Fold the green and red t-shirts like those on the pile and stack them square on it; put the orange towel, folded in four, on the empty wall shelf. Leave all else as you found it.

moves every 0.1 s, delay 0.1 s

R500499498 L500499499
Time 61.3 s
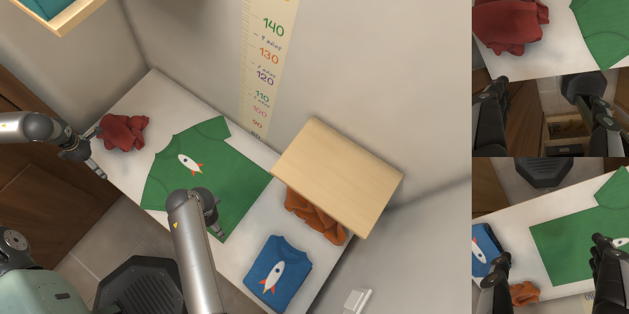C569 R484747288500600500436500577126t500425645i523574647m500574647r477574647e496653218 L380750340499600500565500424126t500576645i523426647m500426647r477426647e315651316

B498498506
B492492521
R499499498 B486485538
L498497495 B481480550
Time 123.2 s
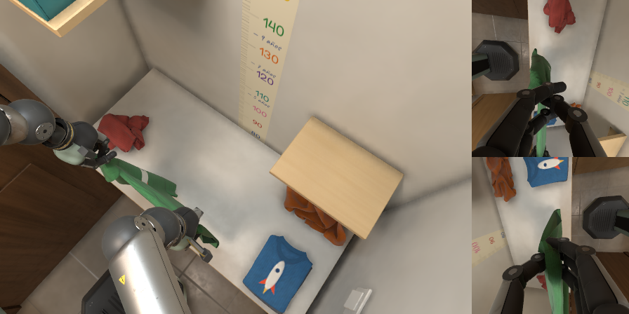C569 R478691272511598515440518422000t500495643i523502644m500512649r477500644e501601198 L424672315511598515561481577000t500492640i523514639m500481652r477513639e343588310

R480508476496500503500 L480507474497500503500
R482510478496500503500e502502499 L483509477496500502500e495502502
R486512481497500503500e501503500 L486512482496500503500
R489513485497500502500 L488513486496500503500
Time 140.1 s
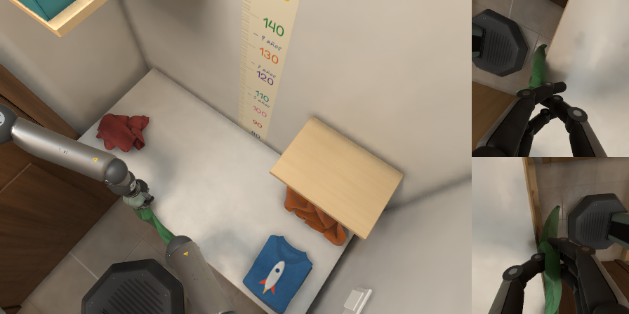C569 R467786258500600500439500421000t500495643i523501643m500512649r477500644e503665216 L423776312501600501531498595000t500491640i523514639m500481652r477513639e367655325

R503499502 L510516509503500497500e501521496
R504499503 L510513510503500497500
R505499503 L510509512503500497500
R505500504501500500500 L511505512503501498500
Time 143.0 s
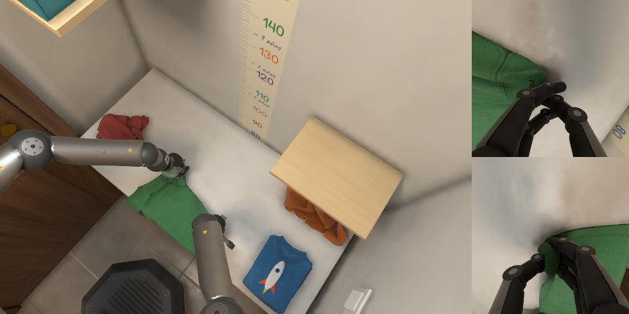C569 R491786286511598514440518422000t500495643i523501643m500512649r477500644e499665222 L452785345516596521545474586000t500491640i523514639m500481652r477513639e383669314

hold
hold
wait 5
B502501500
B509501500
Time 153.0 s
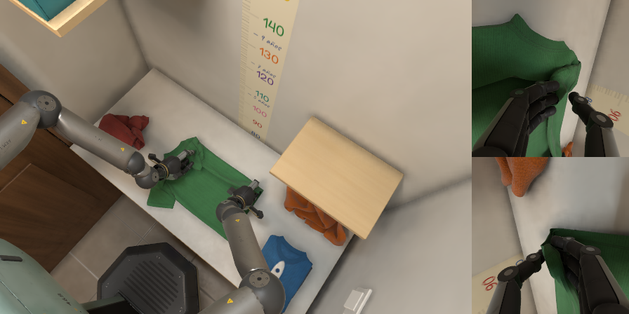C569 R525784323541574553455567442006t500487645i523511646m500511647r477511646e519673235 L457784352541574553546433559014t500538650i523507641m500507641r477507641e379673345

Lt500485496i500477506m500480506r500477506
Li500478505m500480505r500478505
Li500486503m500486503r500486503
Rt500498500i500502500m500502500r500502500
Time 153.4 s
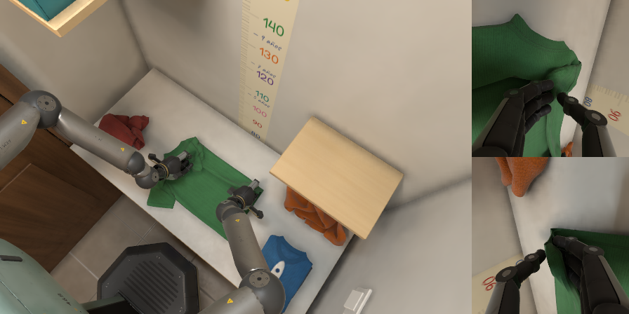C569 R525784323541574553455567442011t500484645i523514646m500514647r477514646e519673235 L457784352541574553546433559007t500519645i523493645m500494645r477493645e379673345

Rt500497500i500503500m500503500r500503500 Lt500501500i500494501m500493501r500494501
Rm500503500 Li500496500
hold
Ri500501500m500502500r500502500
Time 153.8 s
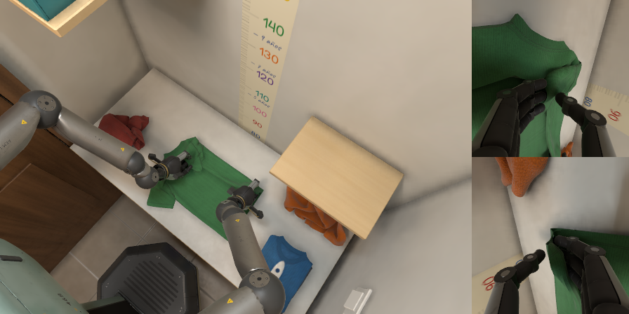C569 R525784323541574553455567442016t500482645i523516646m500516647r477516646e519673235 L457784352541574553546433559015t500518645i523484647m500484647r477484647e379673345

Rt500497500i500503500m500504500r500503500 Lt500504500i500496500m500496500r500497500
Rm500503500r500503500 Lm500497500r500497500
hold
Li500499500
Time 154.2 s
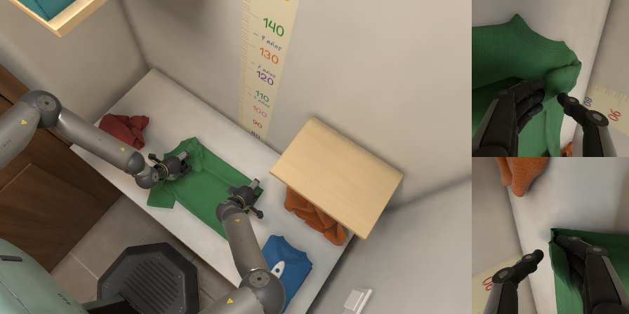C569 R525784323541574553455567442022t500479645i523519647m500520647r477519647e519673235 L457784352541574553546433559023t500521645i523480647m500481647r477481647e379673345

hold
Rt500498500i500502500m500501500r500501500 Lt500501500i500499500m500499500r500498500
Rt500496500i500503500m500503500r500503500 Lt500503500i500497500m500497500r500497500
Rt500497500i500503500 Lr500497500
hold
Rt500499500
Rt500496500i500504500m500504500r500504500 Lt500504500i500497500m500496500r500496500
Li500497500
Rt500497500
Ri500501500
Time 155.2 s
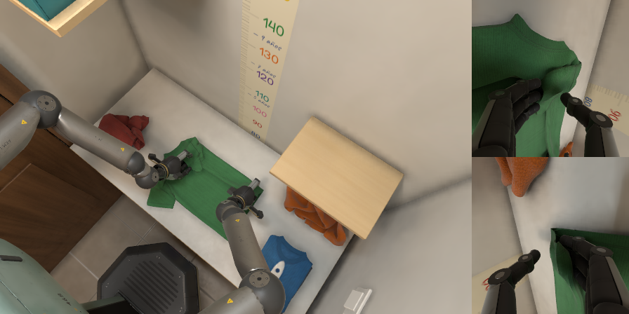C569 R525784323541574553455567442033t500474645i523525647m500525647r477525647e519673235 L457784352541574553546433559034t500526645i523475647m500475647r477475647e379673345

hold
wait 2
R496497495 L496498495
R492495490 L492496490
R488492485 L488493485
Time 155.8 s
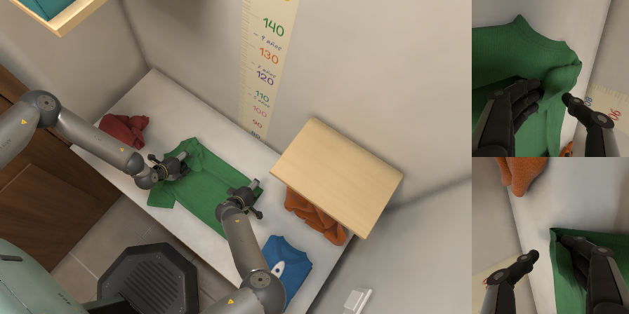C569 R524784321541574553454567442036t500472645i523526647m500526647r477526647e519673235 L456783351541574553546433559036t500528645i523474647m500474647r477474647e378673345

R486489481 L485490481
R486487481498500502500 L484488481498500502500
R486486481495500504500 L485486481495500504500
R487483483492500506500 L487484482493500506500
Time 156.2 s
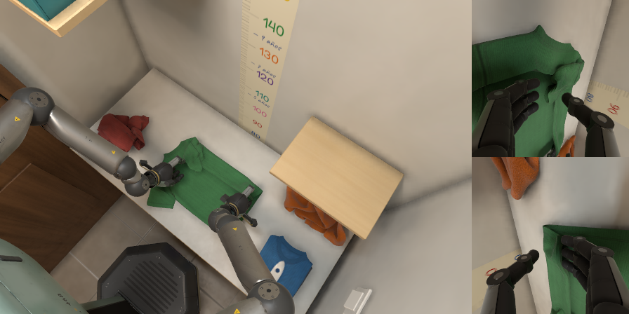C569 R518779314540576551453565440036t500472645i523526647m500526647r477526647e523670230 L450779343540576551547435560036t500528645i523474647m500474647r477474647e374672346

R488480484490500507500 L488481483491500507500e489498503
R488478484490500508500 L488479484490500508500e494495503
R488479483490500508500 L489479484490500508500e500493502
R488482483489500508500 L488482483490500508500
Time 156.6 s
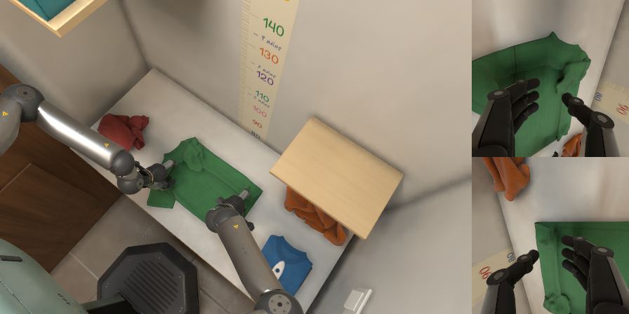C569 R512771306531586540447551432036t500472645i523526647m500526647r477526647e526665226 L445771335531586539553450568036t500528645i523474647m500474647r477474647e368671348

R488486483489500508500e501486505 L488486483490500508500
R488491482489500508500 L488491483489500509500
R487496482488500509500 L487496482489500510500
R486500481487500510500 L486499481488500510500
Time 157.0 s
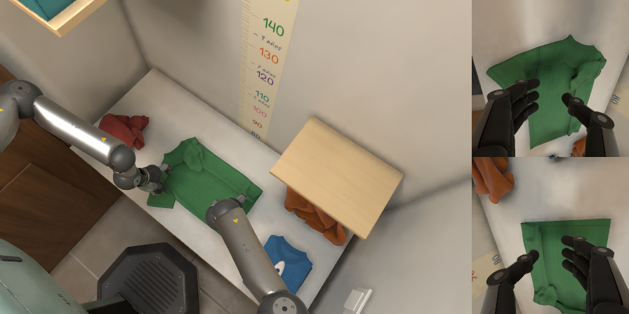C569 R507766298520595526442532425036t500472645i523526647m500526647r477526647e527659226 L439766327520595525558468575036t500528645i523474647m500474647r477474647e369668349

R486500481487500510500 L487500480487500510500
R486502480487500510500 L486502480487500510500
R486503480488500509500 L486504480488500510500
R488504484490500507500 L489504483490500508500
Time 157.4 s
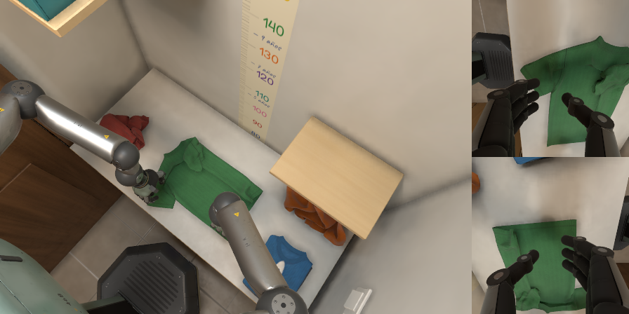C569 R501767289505600507439508422036t500472645i523526647m500526647r477526647e527658228 L433767319505600506561492579036t500528645i523474647m500474647r477474647e371667349

R491504488492500506500 L492504488493500506500
R495502493 L495502493496500503500
hold
R499499499
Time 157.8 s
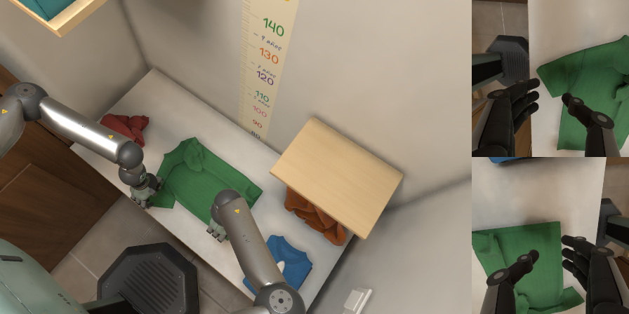C569 R498769285498600498438497421036t500472645i523526647m500526647r477526647e526659229 L430768314498600497561503579036t500528645i523474647m500474647r477474647e372669348

hold
R499500500 L499500500
R499505500e499504503 L499505500e502504500
R499513499e499512503 L499513499e502513500
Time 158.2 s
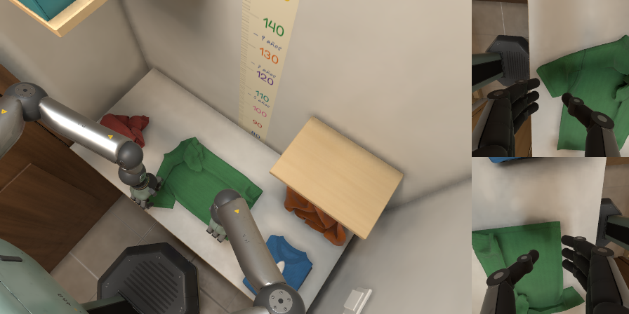C569 R498769285498600498438497421036t500472645i523526647m500526647r477526647e526660229 L430769314498600497561503579036t500528645i523474647m500474647r477474647e372669348

R500520499e499521502 L500520499e501521499
R500523499e498524502 L500523499e501523499
R499523499e498523502 L500523500e501522499
R499520499e499521502 L499521499e501521499
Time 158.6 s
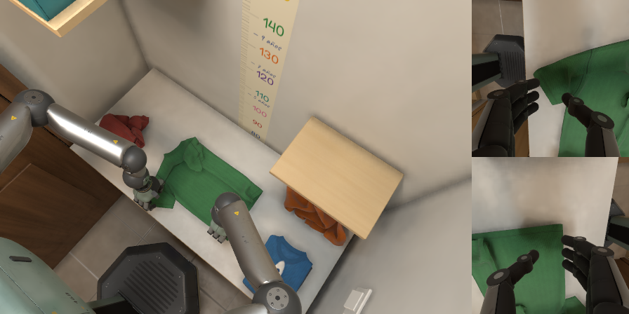C569 R498778285498600497438497421036t500472645i523526647m500526647r477526647e525667230 L430778314498600497561503579036t500528645i523474647m500474647r477474647e372677348

R499514499e500517501 L499514499e501517501
Re500510501 L499506499e501510501
R500500499
hold
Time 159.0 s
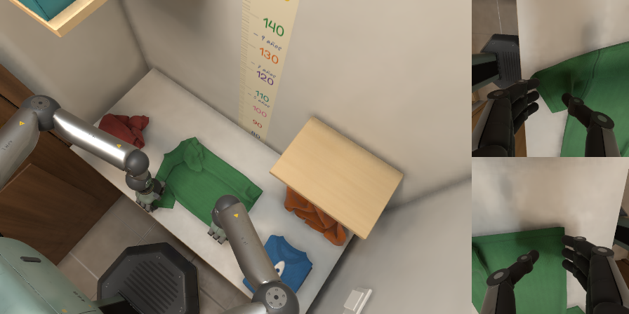C569 R498783285498600498438497421036t500472645i523526647m500526647r477526647e526674230 L430784314498600497561503579036t500528645i523474647m500474647r477474647e372684348

hold
hold
R499501500t500501500m500499500r500499500 Lt500499500m500501500r500501500
R499502499t500502500i500498500m500498500r500498500 L499502499t500498500i500501500m500502500r500502500
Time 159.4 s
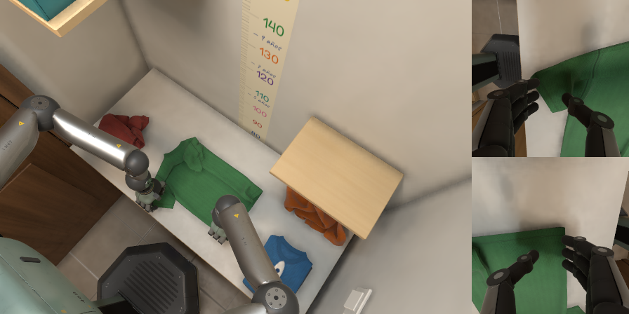C569 R498784285498600498438497421036t500472645i523526647m500526647r477526647e526674230 L430784314498600497561503579036t500528645i523474647m500474647r477474647e372684348

R499504499t500503499m500498499 L499504498t500496499i500502499m500502499r500502499
R499505499t500501500m500498500 L500505498t500498500i500502500m500502500r500502500
R498505499t500502500m500498500r500499500 L500506498t500497500m500502500r500502500
R499505499t500505498i500498499m500497499r500497499 L499506498501501500500t500494498i500503499m500503499r500503499
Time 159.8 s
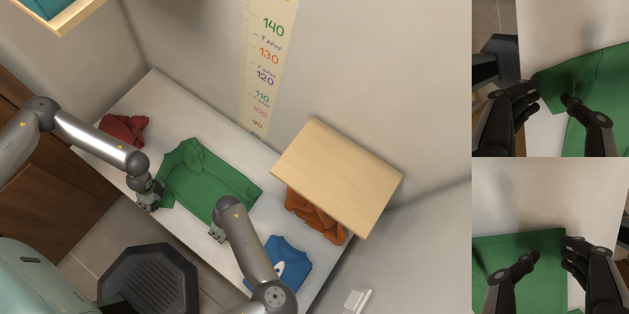C569 R498786285498600498438497421032t500474645i523524647m500524647r477524647e525675230 L430786314498600497561503579032t500525645i523476646m500476647r477476647e373685348

R499506499t500501500i500499500m500499500r500499500 L499506498t500499500i500501500m500501500r500501500
R499506499t500504499i500497499m500498499r500498499 L500506499i500501500
R499506499t500499501i500500501m500500501r500500501 L499506499
R499505499t500502500i500499500m500499500r500499500 L499505499
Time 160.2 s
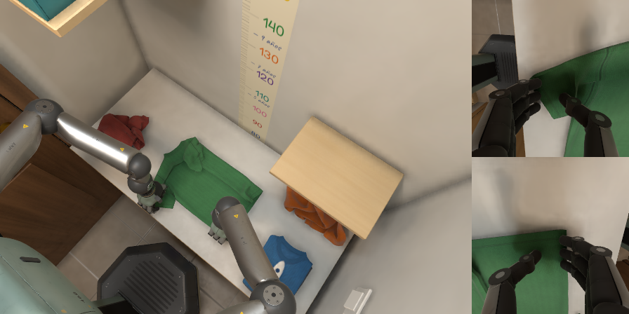C569 R497789285498600498438497421027t500477644i523523646m500522646r477523646e525677230 L430789313498600498562503578028t500523644i523477646m500477647r477477647e373686347

R499504499t500499501m500500501 L499504500
R500502500 L500503500
Rt500498501
R499502499
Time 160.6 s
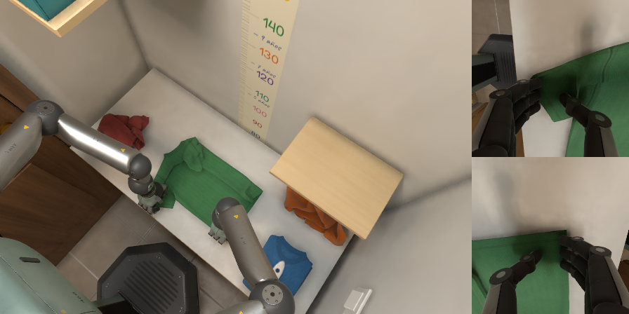C569 R497790285498600498438497421027t500477644i523522646m500522647r477522646e524678231 L430790313498600498562503578028t500523644i523477646m500477647r477477647e374687346

Rm500500499
Lt500502501m500501500
Rt500500501m500498500 Lt500500501i500501500m500502500r500502500
R500502500t500501500m500499500 L500501500t500498500m500501500r500501500
R501502501t500506498i500497499m500496499r500497499 L500501501t500493498i500504499m500504499r500504499
R501502501t500511497i500494499m500494499r500494499 L501501501t500489496i500506498m500506498r500506498
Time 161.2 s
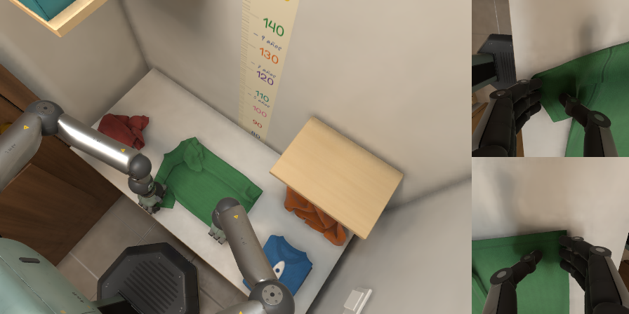C569 R498790285498600498438498421025t500478644i523522646m500521646r477522646e524678230 L430790313498600498562502578026t500522645i523478646m500478647r477478647e374687346

R500501501t500511497i500494499m500494499r500494499 L501501501t500488496i500507498m500507498r500507498
R500501500i500495499m500495499r500495499 L500500501i500505499
R501500501t500507498i500495499m500495499r500495499 L500499501i500504500m500504500r500504500
R501500501r500496499 L501499501t500496499i500503500m500503500r500503500
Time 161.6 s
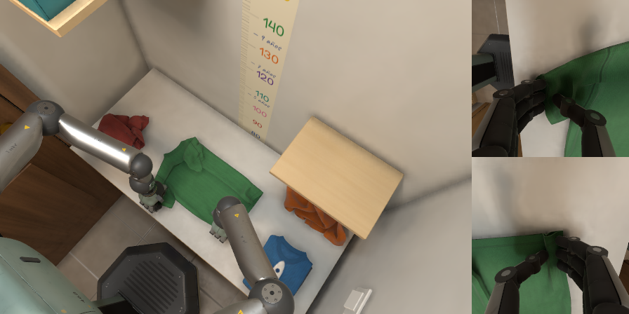C569 R498790286498600498438497421009t500488641i523516645m500515645r477516645e524678231 L431790314498600498562503578009t500511641i523485644m500485645r477485645e374687346

R501500501t500504499i500496500m500496500r500496500 L501500501i500503500m500503500r500503500
R501500501i500497500m500497500r500497500 L501500501t500497500i500503500m500503500r500503500
R501500501t500503500i500497500m500497500r500497500 L501499501t500497500m500503500r500503500
R501500501t500503500i500497500m500496500r500497500 L501499502t500497500i500503500m500503500
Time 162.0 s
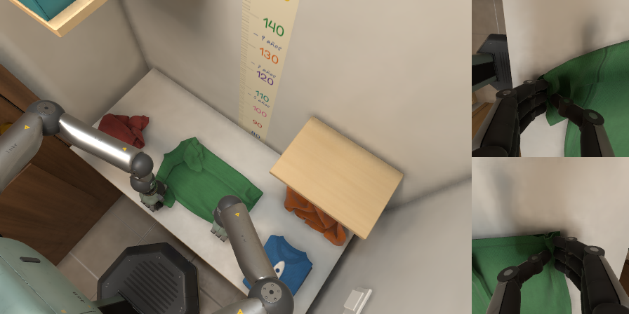C569 R499790287498600498438497421002t500492641i523512645m500512645r477512645e524678231 L431790315498600498562503578003t500508640i523488645m500488645r477488645e374687346

R501500502t500503500 Lt500497500i500503500m500503500r500503500
R501500502t500504499i500497500m500496499r500497500 L501500501t500497500i500503500m500503500
R501501501m500495499 L501500501t500496499m500504499r500503499
Rt500504499i500497500r500497500 Li500503499m500505499r500503499
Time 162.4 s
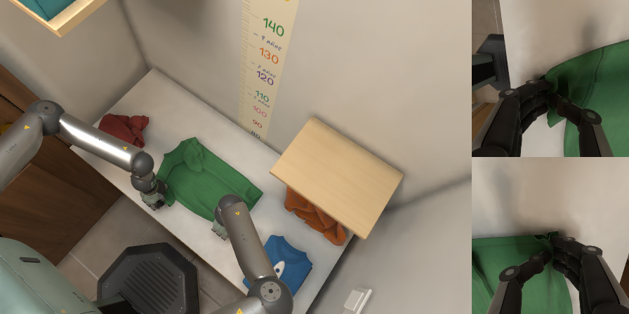C569 R499790287498600497438497421001t500493641i523510645m500512646r477510645e524678232 L432790316498600498562503578000t500506641i523491645m500489645r477491645e374687346

Rt500505498m500494498 L500500500t500496499
hold
Rt500505498i500498499m500493498r500498499
Lt500495498i500502500m500506498r500502500
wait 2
Lm500507498
Li500501500
R500500500 L500498500t500495498
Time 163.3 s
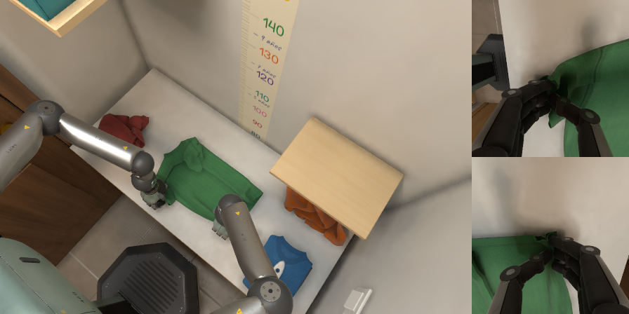C569 R499790288498600498438497421000t500494642i523507644m500512646r477507644e524678232 L432790316498600498562503578000t500505641i523494644m500488646r477495644e374687346

R500498500 L500493500r500501500
R500496500501500499500 L501486501501500499500i500501500
R500493500t500505498 L502480502t500495498m500508498
R500492500501500499500 L503478503501500499500i500501500r500501500e502485504
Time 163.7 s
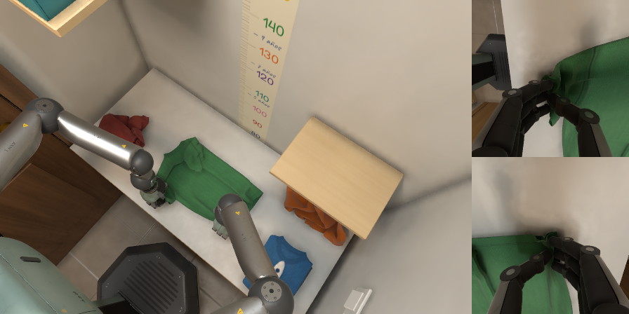C569 R499789288499600498438498421000t500494642i523507644m500512646r477507644e524678232 L433786317499600499562502578000t500505642i523495644m500488646r477495644e374686347

R500492500501500499500i500499500r500499500 L504480504t500495498e506479504
R500494501501500499500 L505482505501500500500i500501500r500501500e506479504
R501495502i500499500r500499500 L508484508t500494498i500501500m500508497e506485502
R501495502t500506498m500492498r500499500 L509486511500500500500r500501500
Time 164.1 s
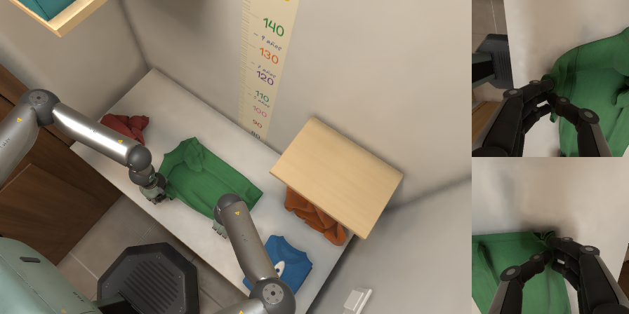C569 R500787288500600499438499421000t500494642i523506644m500512646r477507644e524676231 L435778319500600500562500579000t500504642i523496644m500489647r477496644e376677349

R502494503 L511485514i500501500m500509497
R502495504i500499500r500499500 L511487515i500501500r500501500
R503496504t500506497m500491497r500498500 L513488516i500502500r500501500e509490499
R503497504i500498500 L514490516t500494497m500510496e511484499
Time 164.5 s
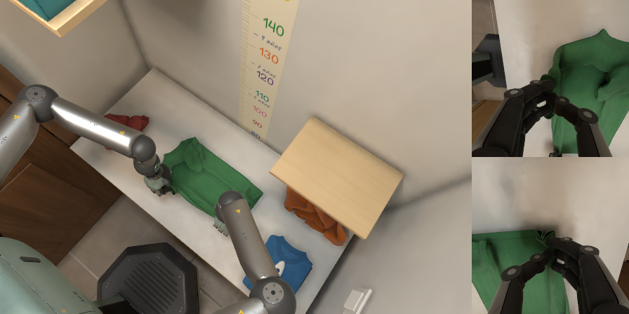C569 R501785290500600499438499421000t500494642i523506644m500512647r477506645e524675232 L440772325500600500562500579000t500504642i523497644m500488647r477497644e377673349

R503498504t500507497 L514493517e514483498
R503498504 L513496517r500501499e510491498
R503499504 L512499516
R503499504m500490497 L512501516r500501500
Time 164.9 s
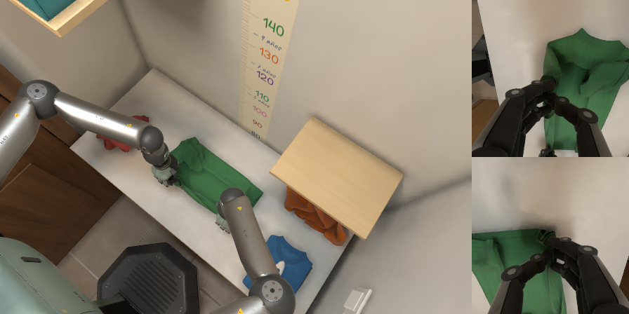C569 R503784292500600499438499421000t500494642i523504644m500512647r477505645e524675233 L447770333500600500562500579000t500504642i523498644m500488647r477498644e382667349

R503499504i500499500 L513503517
R503499504t500507497r500499500 L513506517
R503499504 L513507517501500500500
R503499504r500498499 L512507516t500493497
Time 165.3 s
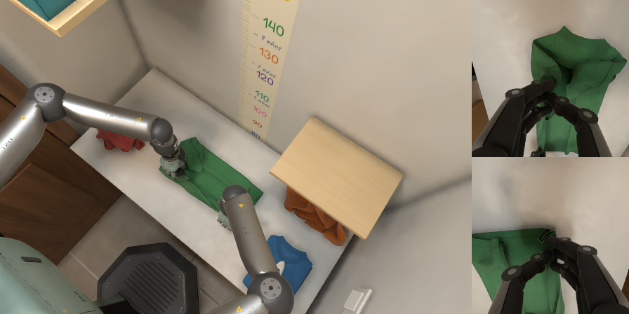C569 R504784294500600499438499421000t500494643i523504644m500512647r477505645e523675234 L453772341500600500562501579000t500504642i523498644m500488647r477498644e386668347

R503499504t500508496m500489496 L511508516m500511496
R503500504 L510509515
R503500504i500499500 L510511513r500501500
R503501503 L509513512i500501500
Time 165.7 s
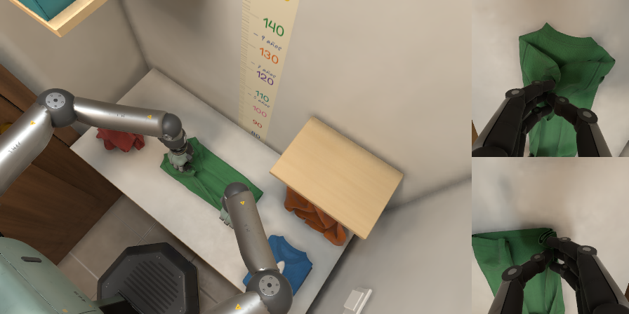C569 R506784297500600499438499421000t500495643i523504644m500512647r477504644e523675235 L458776348500600500562500579000t500503642i523498644m500488648r477498644e391670344

R503502503 L508515512
R502502502 L507514511
R501502501 L505512508
L502508504
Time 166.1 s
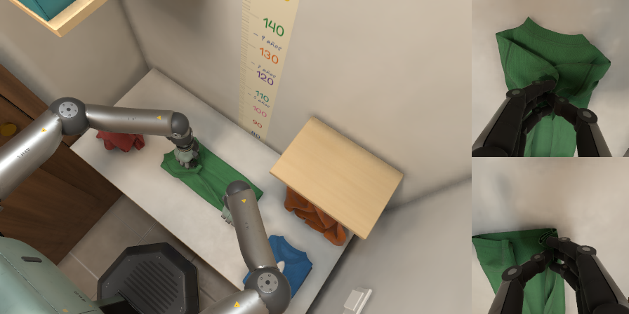C569 R508785298500600499438499421000t500495643i523503644m500512647r477504644e522675237 L462782353499600500562500579000t500503642i523499644m500488648r477499644e397675341

L500503501
R499499500
hold
hold
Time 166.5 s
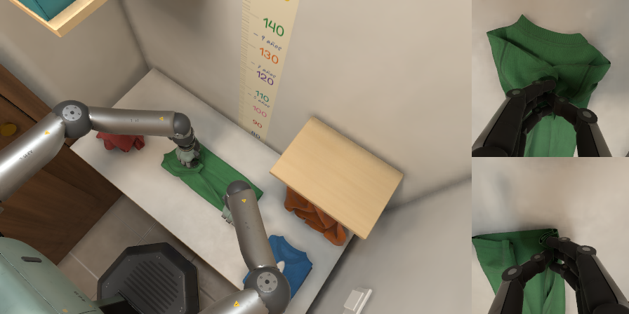C569 R508786298500600499438500421000t500495643i523503644m500512647r477504644e522676237 L462784354500600500562500579000t500503642i523499644m500488648r477499644e399676339

hold
R500499500501500499500t500507497m500490497 L500499500501500499500t500495498i500499500m500511496
R501500501502500498500t500501499i500503501m500493498r500503501 L500499501502500498500t500499500i500497501m500508497r500497501
R501500501502500498500t500493502i500509502m500500499r500509502 L500499502502500498500t500509502i500491502m500501498r500491502
R501500502502500499500t500494502i500507502m500498499r500506502 L501499502502500498500t500507502i500493502m500503499r500493502
